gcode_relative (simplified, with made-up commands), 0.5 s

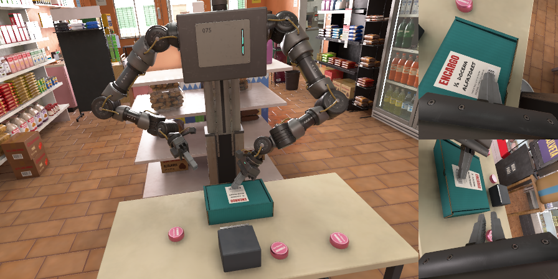R 327 -166 183, 70 49 -52, 59 2 81, 12. L 351 -8 84, 9 -61 -79, -99 -14 0, 0. Base. Camera 1276 -119 736, -91 2 -42, 6 99 -8

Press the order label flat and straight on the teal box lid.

T1 G91 G1 X0.1 Y-0.6 Z0.6 A0.0 B-0.1 C-0.1 S66.0
T2 G91 G1 X-2.1 Y47.0 Z55.5 A0.3 B0.0 C0.2 S47.2
